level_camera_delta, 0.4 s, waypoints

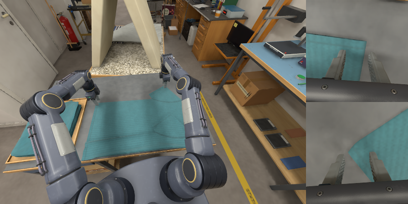R 93 656 690, 0 100 -2, 14 -2 -99, 42. L -398 655 513, 1 100 -4, -14 4 99, 38. Base. Head -15 52. Camera 1510, 0 79 61, 100 0 0

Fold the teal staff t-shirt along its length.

R498520499499500499500 L500520503 B500500500
